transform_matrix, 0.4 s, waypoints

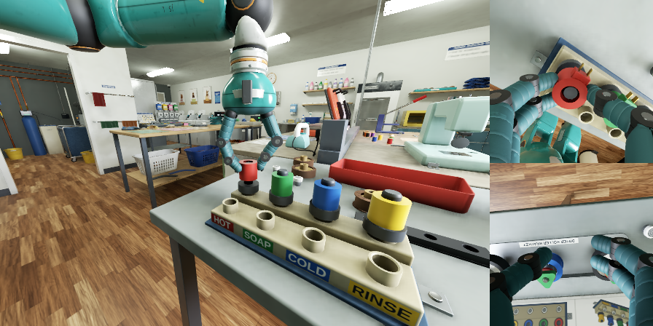R 406 -337 142, 1 0 -100, -15 99 -1, 40, tips 0 -29 146, 12 28 147, -12 28 146. L 378 276 103, 0 -1 -100, 66 -75 1, 24, tips 0 21 145, 12 -21 146, -12 -19 146. Base. Camera 172 68 187, 66 70 -28, 73 -68 0
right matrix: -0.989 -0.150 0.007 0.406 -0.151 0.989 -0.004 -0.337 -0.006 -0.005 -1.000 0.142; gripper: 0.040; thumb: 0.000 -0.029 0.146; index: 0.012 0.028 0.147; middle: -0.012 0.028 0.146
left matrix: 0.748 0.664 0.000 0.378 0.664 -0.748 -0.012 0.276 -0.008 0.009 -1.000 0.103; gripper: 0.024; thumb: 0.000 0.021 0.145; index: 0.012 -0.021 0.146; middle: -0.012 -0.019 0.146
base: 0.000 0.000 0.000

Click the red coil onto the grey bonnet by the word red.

right matrix: -0.987 -0.158 0.005 0.406 -0.158 0.987 0.002 -0.336 -0.005 0.001 -1.000 0.143; middle: -0.012 0.027 0.146
left matrix: 0.748 0.664 -0.001 0.377 0.664 -0.748 -0.011 0.276 -0.008 0.008 -1.000 0.094; gripper: 0.009; thumb: 0.000 -0.005 0.132; index: 0.012 0.002 0.138; middle: -0.012 0.001 0.138
